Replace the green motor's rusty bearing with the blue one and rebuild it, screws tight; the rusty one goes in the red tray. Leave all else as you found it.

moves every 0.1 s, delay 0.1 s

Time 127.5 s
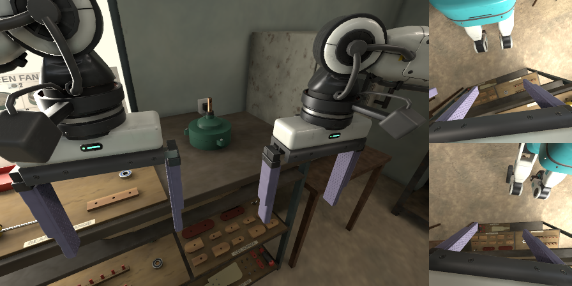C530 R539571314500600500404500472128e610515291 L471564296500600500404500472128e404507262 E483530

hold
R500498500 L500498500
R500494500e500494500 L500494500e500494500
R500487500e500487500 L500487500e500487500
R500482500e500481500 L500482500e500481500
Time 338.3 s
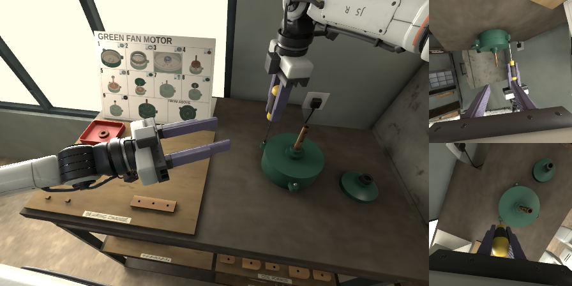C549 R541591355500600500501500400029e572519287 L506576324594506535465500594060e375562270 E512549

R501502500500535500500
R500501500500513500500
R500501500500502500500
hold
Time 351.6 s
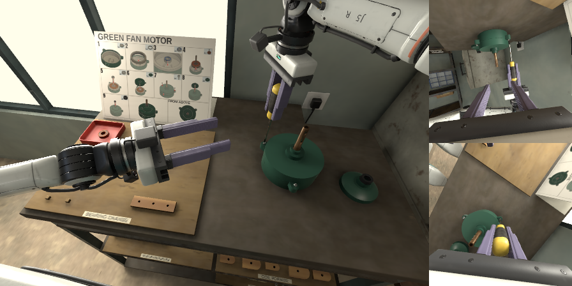C549 R541590355500600501463499593029e574524287 L506576324594506535465500594060e375562269 E512549

R500499500500441499500e498497500
R500501500500445499500
R500504500500465500500
R500506500500491500500
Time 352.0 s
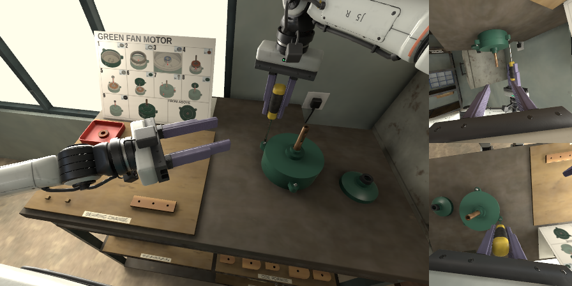C549 R541590355500600501407500536029e574524287 L506576324594506535465500594060e375562270 E512549

R500505500500523500500
R500503500500547500500
R500502500500558500500
R500502500500560500500
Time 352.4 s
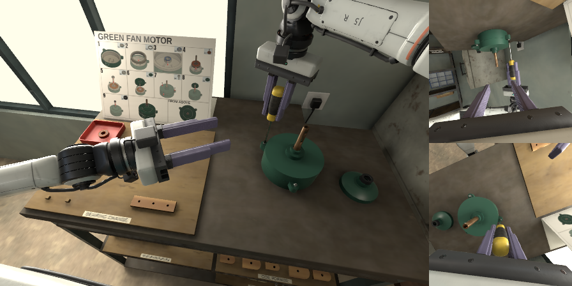C549 R541591355500600501429500571029e574524287 L506576324594506535465500594060e375562270 E512549

R500502500500560500500
R500502500500560501500
R500502500500560501500
R500502500500560500500
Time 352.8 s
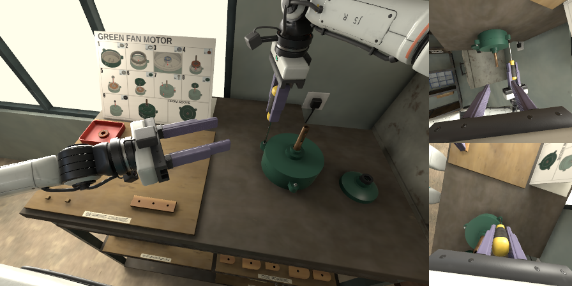C549 R541591355500600500511500599029e574524287 L506576324594506535465500594060e375562270 E512549

R499502500500560500500
R500502500500560500500
R500502500500560500500
R499502500501560500500
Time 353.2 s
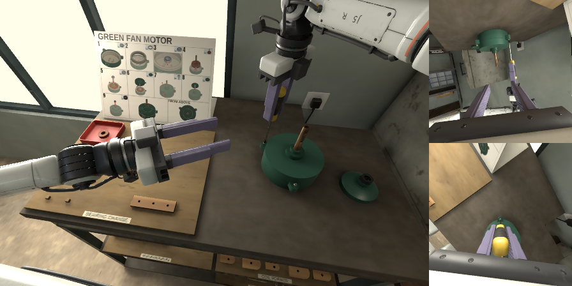C549 R541591355501600500584500554029e573523287 L506576324594506535465500594060e375562270 E512549

R499502500501560500500
R500502500500560500500e499496499
R500502500500560501500
R500502500500560500500
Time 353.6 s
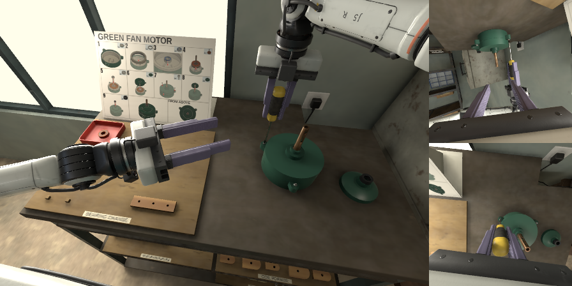C549 R541592355500600500595500468029e573522287 L506576324594506535465500594060e375562270 E512549

R499502500500560500500
R499502500500560500500
R499502500500560500500
R500502501500560500500
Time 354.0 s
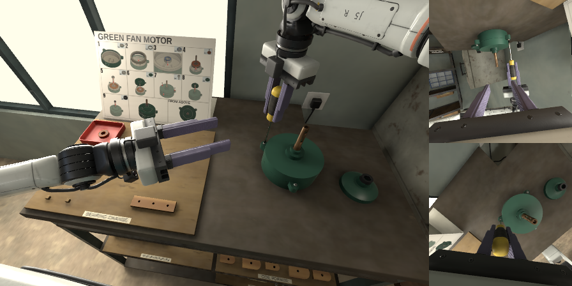C549 R541592355500600500534500406029e573521287 L506576324594506535465500594060e375562270 E512549

R500502501500560500500
R500502500500556500500
R500502500500535500500
R500501500500513500500
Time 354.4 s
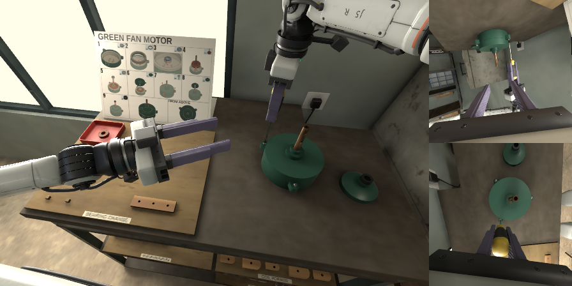C549 R541592355500600500454500411029e573520287 L506576324594506535465500594060e375562270 E512549

hold
hold
R500498500
R500494500500496500500
R500494500500475500500
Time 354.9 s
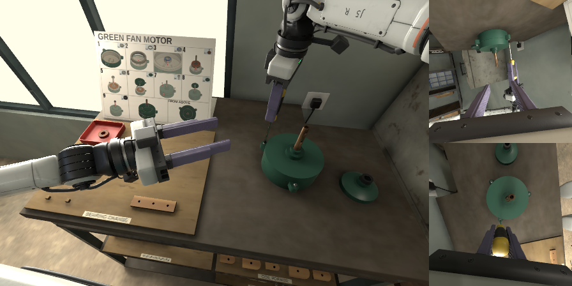C549 R541592355500600500450500414029e573519287 L506576324594506535465500594060e375562270 E512549

R500497500500453500500
R500500500500443500500
R500500500500441500500e499500500
R500499500500440500500
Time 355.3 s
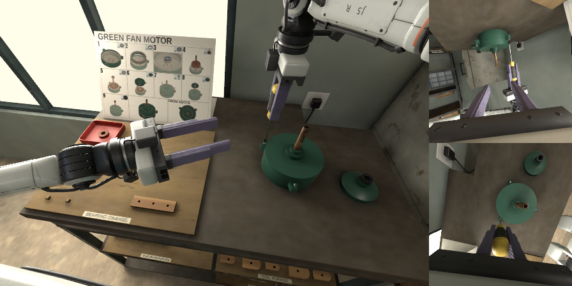C549 R541590355500600499506499400029e573520287 L506576324594506535465500594060e375562269 E512549

R499499501501440500500
R500500501501441500500
R501500500500441500500
R500500500500441500500
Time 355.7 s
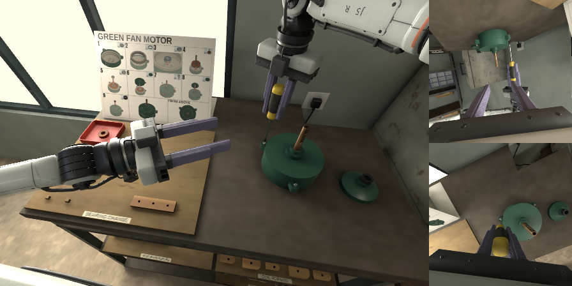C549 R541590355500600500582500442029e573520287 L506576324594506535465500594060e375562269 E512549

R500500500500441500500
R500500500500441500500
R500500500500440500500
R500500500500440500500
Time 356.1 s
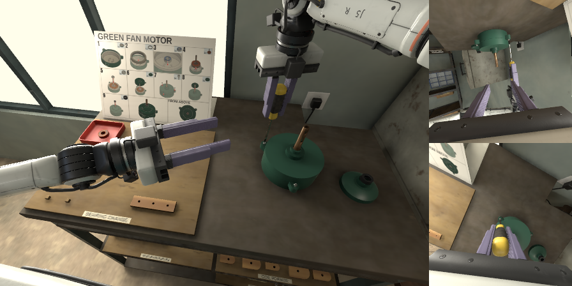C549 R541590355500600500593500538029e573522287 L506576324594506535465500594060e375562270 E512549

R500499500500441500500
R500500500500441500500
R500500500500441500500
R500500500500441500500
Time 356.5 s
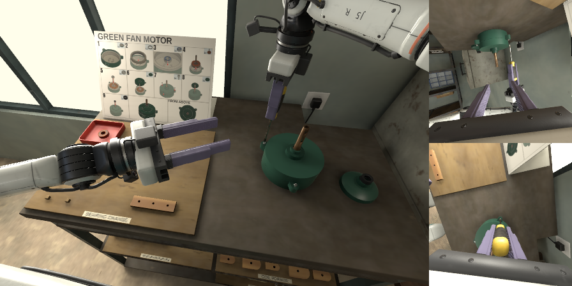C549 R541590355500600501539499592029e574523287 L506576324594506535465500594060e375562270 E512549

R500500500500441500500
R500500500500440499500
R500499500500440499500
R500499499500441500500
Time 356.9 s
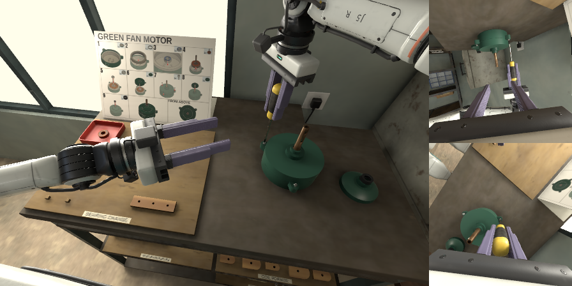C549 R541590355500600501453499588029e574524287 L506576324594506535465500594060e375562269 E512549

R500501500500445500500
R500504500500465500500
R499507500499491500500
R500505500500520500500
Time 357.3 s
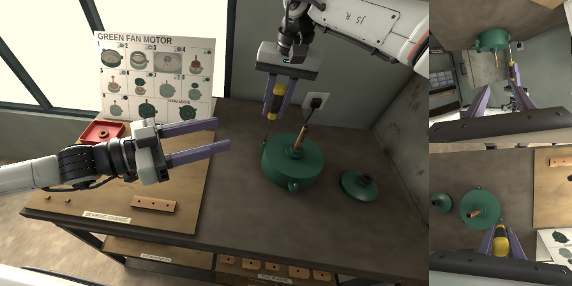C549 R541591355500600501406499533029e575525287 L506576324594506535465500594060e375562270 E512549

R500503500500541500500e499495500
R500503500500551500500
R500502500500553500500
R500502500500552500500
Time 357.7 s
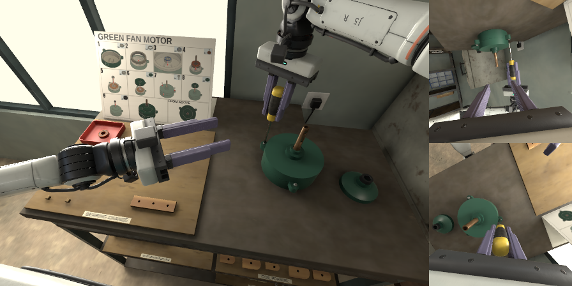C549 R541592355500600500433500574029e574524287 L506576324594506535465500594060e375562270 E512549

R500502500500552500500
R500502500500552500500
R500502500500552500500
R500502500500553500500
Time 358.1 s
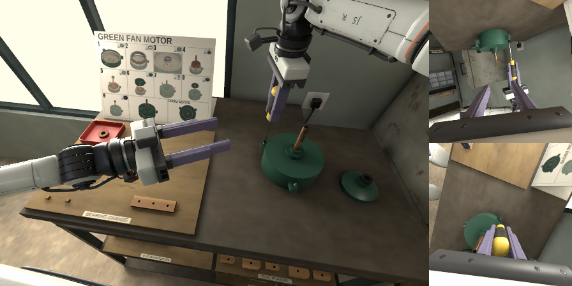C549 R541592355501600500504500600029e573524287 L506576324594506535465500594060e375562270 E512549

R500502500500553500500
R500502500500552500500
R500502500501552500500
R500502500501553500500
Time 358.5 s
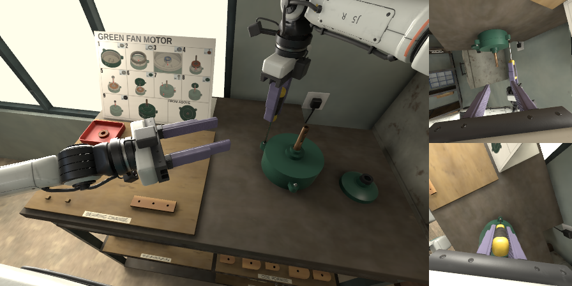C549 R541592355501600500573500568029e573523287 L506576324594506535465500594060e375562270 E512549

R500502500500550500500
R500502500500532500500
R500502500500513500500
hold
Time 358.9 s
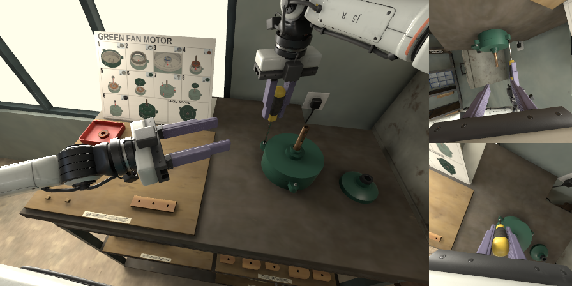C549 R541592355501600500599499511029e573522287 L506576324594506535465500594060e375562270 E512549

hold
R500502500500521500500
R500502500500537500500
R500502500500528500500
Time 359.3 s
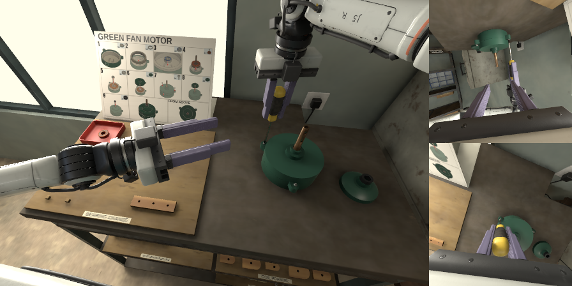C549 R541592355501600500600499498029e573522287 L506576324594506535465500594060e375562270 E512549

R500502500500512500500
hold
hold
R500501501500498500500
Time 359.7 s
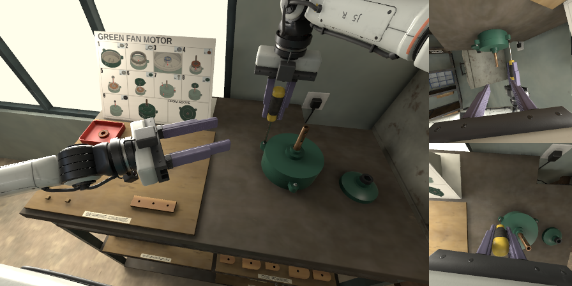C549 R541592355501600500597499475029e573522287 L506576324594506535465500594060e375562270 E512549

R500500501500494500500
R500496500500495500500
R500491500500496500500
R500487500500490500500
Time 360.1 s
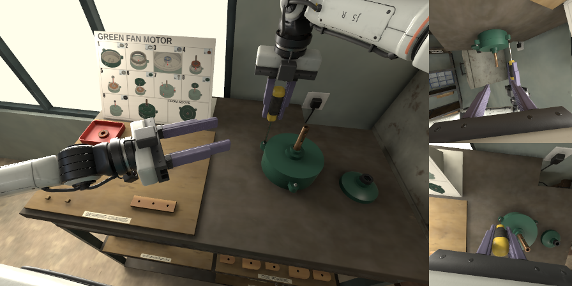C549 R541591355501600499598499480029e573521287 L506576324594506535465500594060e375562269 E512549

R500486500500481500500
R504483502500468500500
R509482503500456500500
R517487506500451501500
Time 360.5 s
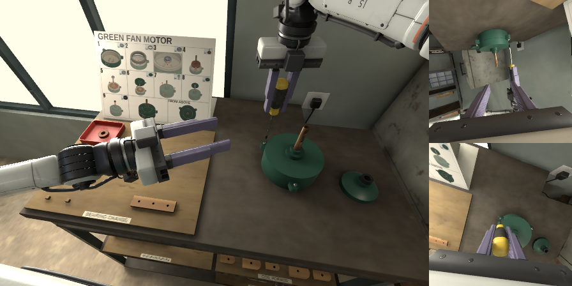C549 R542584355501600500598499518029e572519287 L506576324594506535465500594060e375562269 E512549

R525494508500449500500
R530500506500449500500
R531500503500449500500
R531500500500448500500
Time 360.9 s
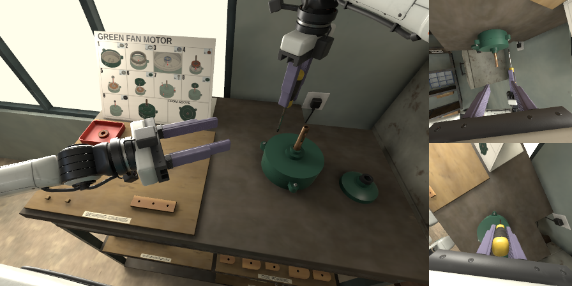C549 R552582358500600500567500575029e575520286 L506576324594506535465500594060e375562269 E512549

R531500498500448499500
R531500495500449500500
R530500492499449500500
R529500489499449500500
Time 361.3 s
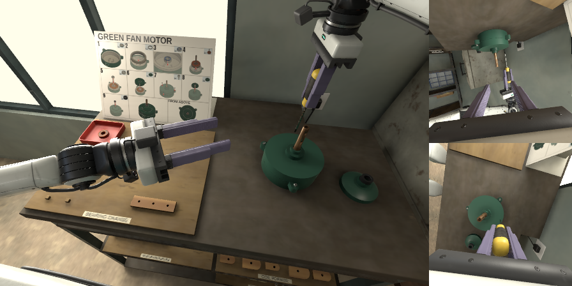C549 R565582357500600501495499600029e584520284 L506576324594506534465500594060e375562269 E512549

R527500487500448500500e528497487
R525501485500448500500
R522503484499450500500
R514509489499455500500
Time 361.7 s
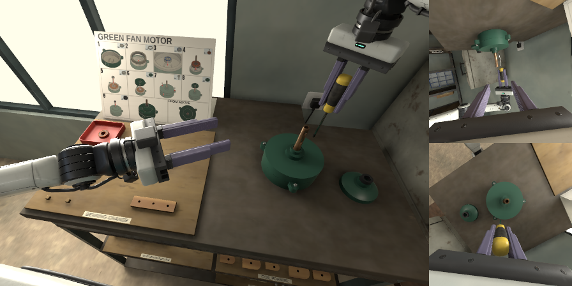C549 R577582351500600501427499568029e596520278 L506576324594506534465500594060e375562270 E512549

R507515494500461500500
R502515498500471499500
R501510500500481500500
R499505500500491500500
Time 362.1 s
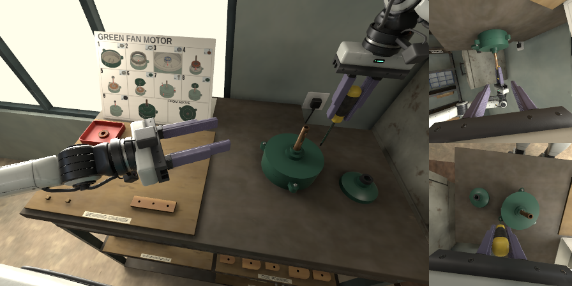C549 R581587348500600500401500517029e601523276 L506576324594506535465500594060e375562269 E512549

hold
hold
R500499500500500500500
hold
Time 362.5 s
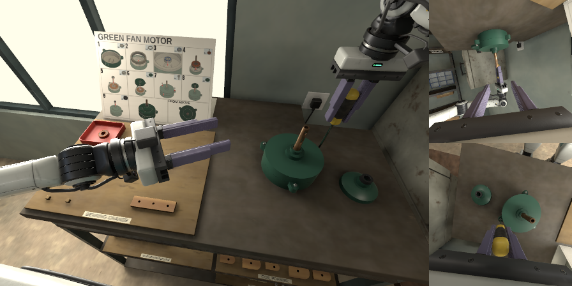C549 R581589348500600500400500508029e601524276 L506576324594506535465500594060e375562269 E512549

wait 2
R500501501
R500504501
R500507500
R500507500501504500500
R500504500501525500500
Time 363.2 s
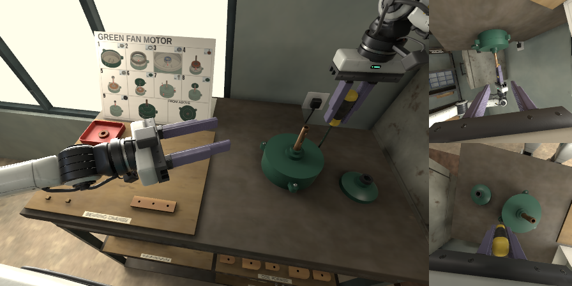C549 R581591348500600500400500509029e602525276 L506576324594506535465500594060e375562269 E512549

R500502500500547501500
R500502500499557501500
R500502500499559501500
R500502500500559500500e499495500
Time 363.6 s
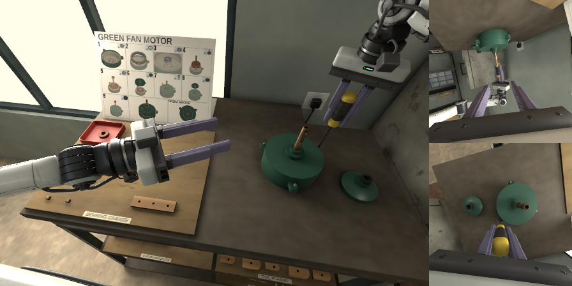C549 R581591349500600501429499570029e602525276 L506576324594506535465500594060e375562270 E512549

R500502500500559500500
R500502500500559500500
R500502500500559500500
R500502500500560500500
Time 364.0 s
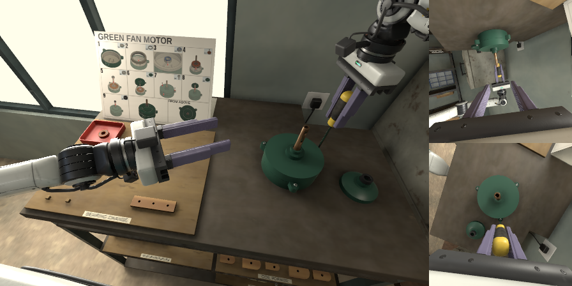C549 R581591349500600501510499600029e601523276 L506576324594506535465500594060e375562270 E512549

R500502500500560501500
R500502500500559501500
R500502500500559500500
R500502500500559500500e498495501
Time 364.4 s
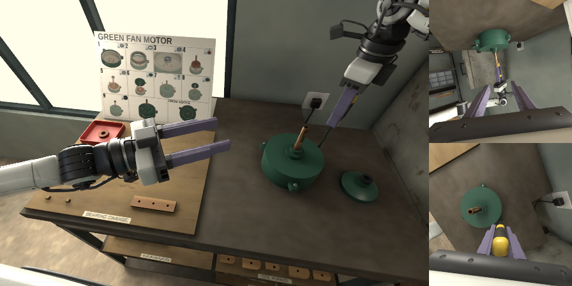C549 R581591348500600500577500564029e601522276 L506576324594506535465500594060e375562270 E512549

R500502500500560500500
R500502500500560500500
R500502500500559500500
R500502500500559500500
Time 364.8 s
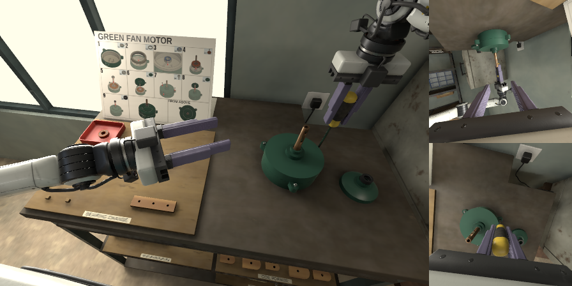C549 R581591348500600500598500479029e600521276 L506576324594506535465500594060e375562270 E512549

R500502500500560500500
R500502500500560500500
R500502500500559500500
R500502500500559500500e498493500
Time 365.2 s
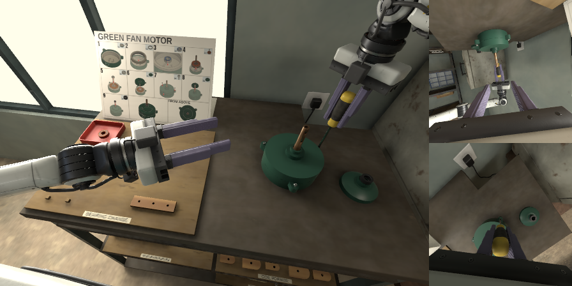C549 R581591348500600500545500411029e600520276 L506576324594506535465500594060e375562270 E512549

R500502500500559500500
R500502501500559500500
R500502501499556500500
R500502500500535500500
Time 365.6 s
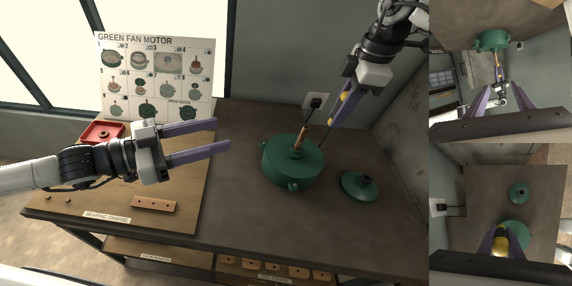C549 R581591348500600501459500409029e600517276 L506576324594506535465500594060e375562270 E512549

R500502500500512500500
hold
hold
R500498500
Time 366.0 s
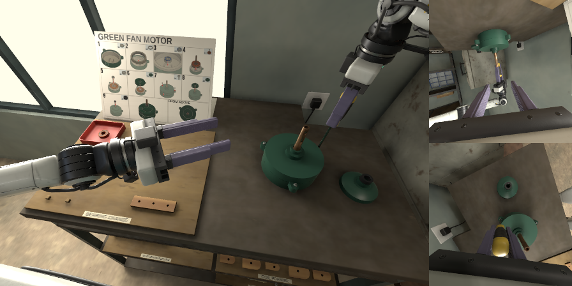C549 R581591349499600500433500426029e599517276 L506576324594506535465500594060e375562270 E512549

R500494500500496500500
R500494500500475500500
R500497500500453500500
R500500500500443500500
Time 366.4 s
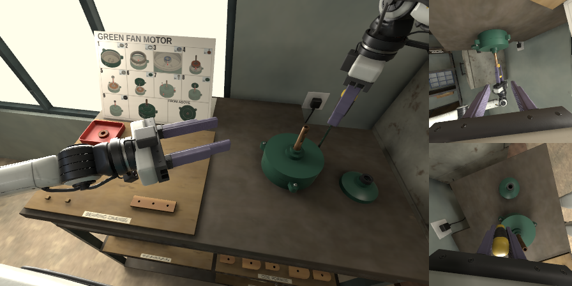C549 R581589348500600500454500411029e599517276 L506576324594506535465500594060e375562270 E512549

R500500501500441500500
R500500500500441500500
R500500500501441499500
R500499500501440500500
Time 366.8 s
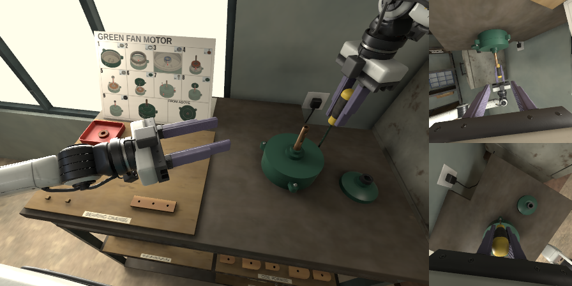C549 R581590348500600499529499404029e599519276 L506576324594506535465500594060e375562269 E512549

R500499500500440500500
R500500500500441500500
R500500500500441500500e500500500
R500500500500441500500
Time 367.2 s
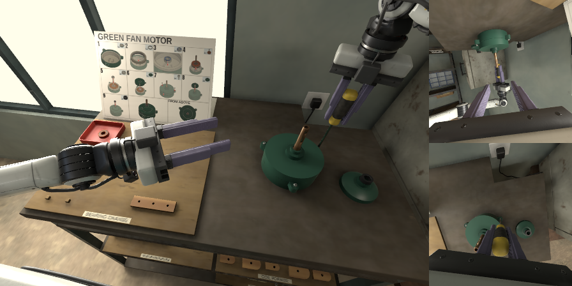C549 R581589348500600500593500463029e600520276 L506576324594506535465500594060e375562269 E512549

R500499500500441500500
R500500500500440500500
R500500500500440500500
R500500500500441500500
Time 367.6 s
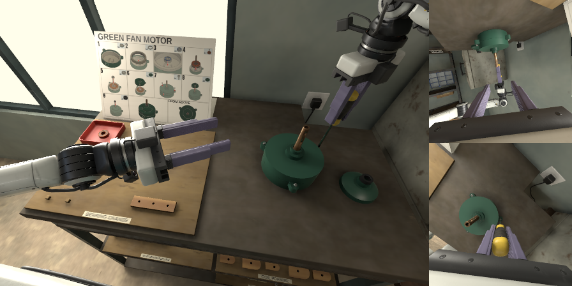C549 R581589348500600500587500549029e600521276 L506576324594506535465500594060e375562269 E512549

R500500500500441500500
R500500500500441500500
R500500500500441500500
R500499500500440500500
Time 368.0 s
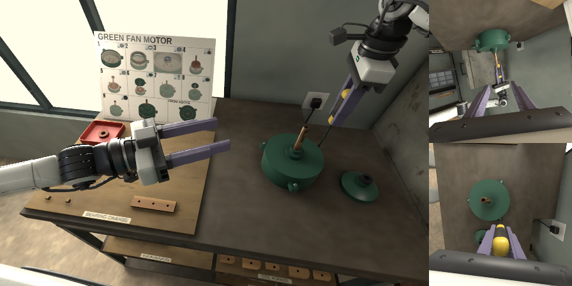C549 R581590349500600500517500599029e601523276 L506576324594506535465500594060e375562269 E512549

R500500500500440499500
R500500500500441500500e500499499
R500501500500445500500
R500503501500465500500
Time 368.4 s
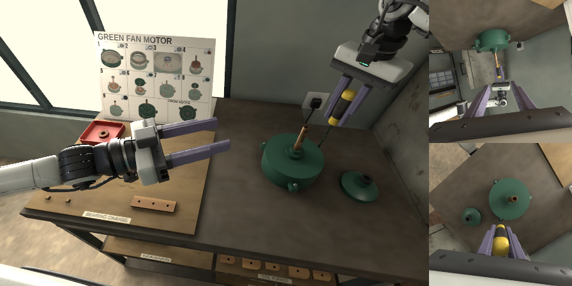C549 R581589349500600501426499567029e601523276 L506576324594506535465500594060e375562270 E512549

R500507500500492500500
R499505500500523500500
R500503500500547500500
R500502500500558500500
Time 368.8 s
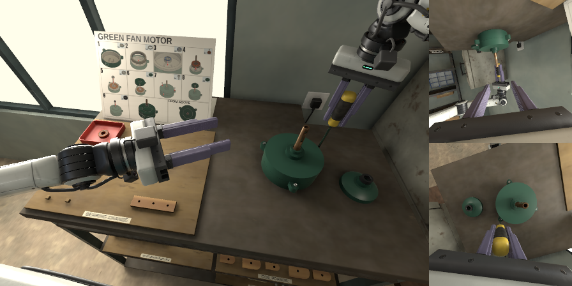C549 R581591349500600501423500563029e601524276 L506576324594506535465500594060e375562270 E512549

R500502500500560500500
R500502500500560500500
R500502500501560501500
R500502500501560501500e501497500
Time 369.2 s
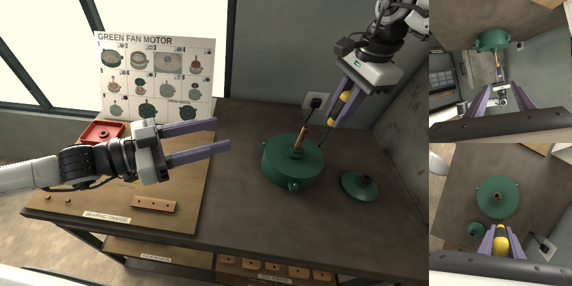C549 R581591349501600500499500600029e601524276 L506576324594506535465500594060e375562270 E512549

R500502500500560501500
R500502501500560500500
R499502500500560500500
R500502500501560500500
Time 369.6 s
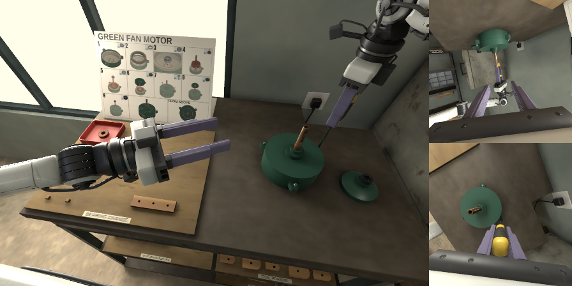C549 R581591349501600500577500563029e600522276 L506576324594506535465500594060e375562270 E512549

R500502500501559500500e500494499
R500502501500560501500
R500502501500560500500
R500502500500559500500
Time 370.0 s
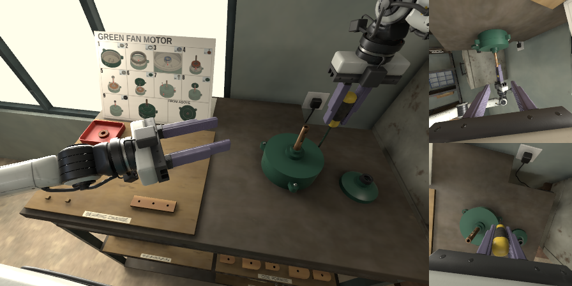C549 R581591349500600500598500479029e600521276 L506576324594506535465500594060e375562270 E512549

R500502500501559500500
R500502500501560500500
R500502501500560500500
R500502501500560500500
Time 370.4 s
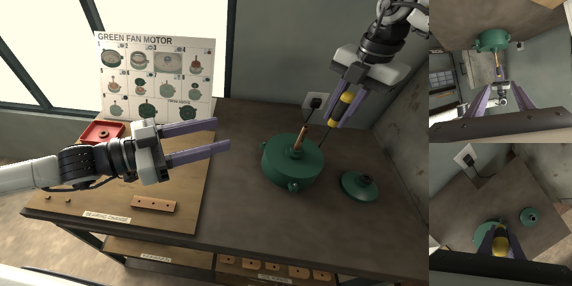C549 R581591348500600500545500411029e600520276 L506576324594506535465500594060e375562270 E512549

R500502501500560500500
R500502500500560500500
R500502500500555500500e499494499
R500502500500535500500
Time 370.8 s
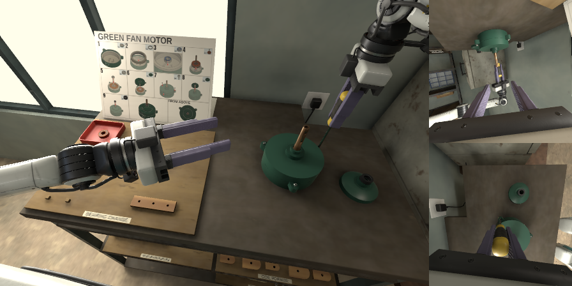C549 R581591349499600500459500409029e600518276 L506576324594506535465500594060e375562270 E512549

hold
R500502501500502500500
hold
R500501500
